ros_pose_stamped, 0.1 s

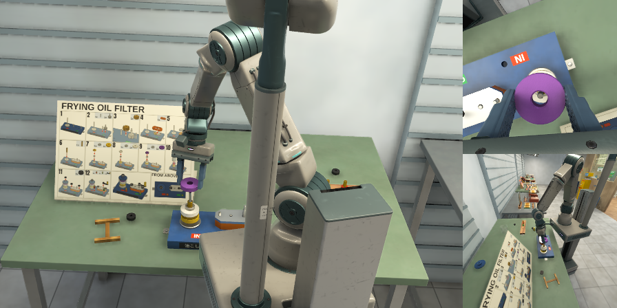R 377 205 178, -24 14 -96, 50 87 0, 52. Base. Camera -828 419 1060, 81 -22 -54, -24 -97 4
pose: {position: {x: 0.3767, y: 0.2049, z: 0.1777}, orientation: {x: -0.257, y: -0.956, z: -0.035, w: 0.137}}
gripper: {position: 0.0518}
base: {forward: 0.0000, left: 0.0000, turn_left: 0.000}

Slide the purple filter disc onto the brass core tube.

pose: {position: {x: 0.3768, y: 0.2051, z: 0.1726}, orientation: {x: -0.257, y: -0.956, z: -0.035, w: 0.136}}
gripper: {position: 0.0499}
